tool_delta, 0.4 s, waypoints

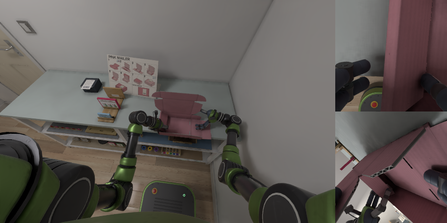R 194 731 456, -88 47 6, 33 71 -62, 106, tips 0 -68 145, 12 47 148, -12 63 147. L -58 745 396, 12 96 27, 99 -9 -13, 59, tips 0 43 145, 12 -33 147, -12 -33 147. Base. Head 7 54. Camera 1586, 0 81 58, 100 0 0

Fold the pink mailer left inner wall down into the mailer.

R502504504500500498505t500502502i500516498m500500500 L494495512505497502483t500476499i500500500m500500500 B500501500 E499500
